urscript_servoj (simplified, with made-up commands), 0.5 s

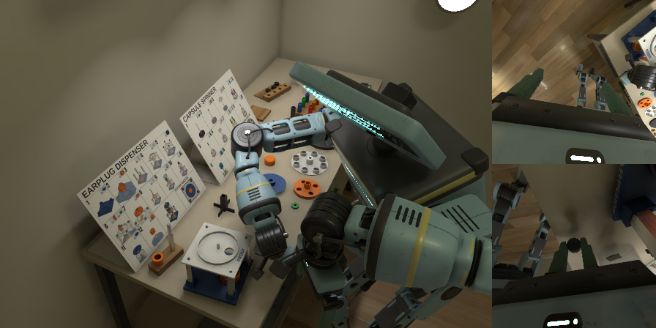R joints 115 5 -110 99 -78 92 37, 347 -44 35, -26 -37 -89, 82 -58 0, 25. L joints 10 134 36 113 134 -84 41, 398 291 356, 0 -1 -100, 0 -100 1, 110. Torso joints 413. Base. Camera 633 701 1048, -18 -75 -63, -97 23 1
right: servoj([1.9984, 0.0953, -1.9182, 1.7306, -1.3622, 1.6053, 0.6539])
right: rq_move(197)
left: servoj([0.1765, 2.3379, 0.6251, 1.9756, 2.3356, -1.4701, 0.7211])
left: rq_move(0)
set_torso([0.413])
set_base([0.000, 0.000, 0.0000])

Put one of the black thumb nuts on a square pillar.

right: servoj([2.0168, 0.2727, -1.8953, 1.9957, -1.5793, 1.3647, 0.9710])
right: rq_move(221)
set_base([0.000, 0.000, 0.0001])
